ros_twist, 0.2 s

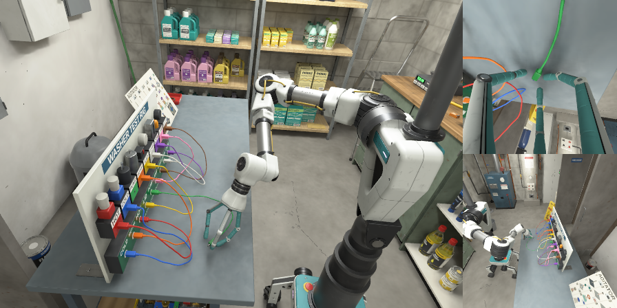R 498 82 17, 29 42 -86, -82 57 0, 40, tips 0 -39 199, 14 7 198, -21 12 199. Base. Camera 395 642 783, 10 -81 -57, -99 -16 6

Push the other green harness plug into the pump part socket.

twist: {linear: {x: 0.000, y: 0.000, z: 0.084}, angular: {x: 0.00, y: 0.00, z: 0.00}}
gripper: {position: 0.046}
thumb: {thumb_x: 0.000, thumb_y: 0.000, thumb_z: 0.000}
index: {index_x: -0.002, index_y: 0.013, index_z: 0.000}
middle: {middle_x: 0.000, middle_y: 0.000, middle_z: 0.000}
cmd_vel: {linear: {x: 0.000, y: 0.000}, angular: {z: 0.00}}
